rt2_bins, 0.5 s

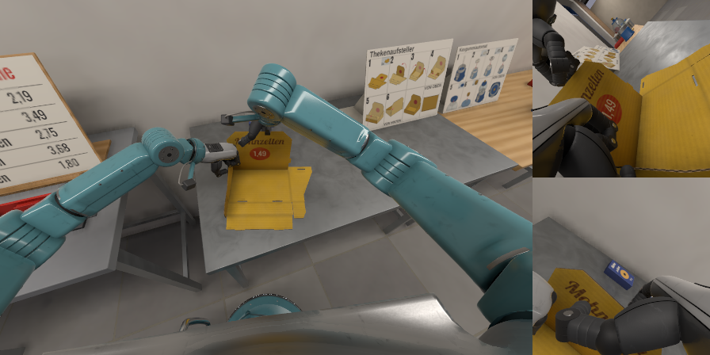R 556 -51 150, -1 0 -100, 99 -12 -1, 22, tips 70 22 91, 16 74 107, 6 43 72. L 539 53 62, 19 -14 -97, -42 88 -21, 4, tips 17 -22 105, 20 -42 64, 6 -40 64. Base. Camera 160 -9 500, 60 -7 -80, -12 -99 0

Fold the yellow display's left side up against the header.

0 127 125 144 127 128 131 194 120 126 133 128 128 128 128 128 128 127 125 139 134 128 125 239 128 128 128 128 128 128 128 128 128 128 128 128
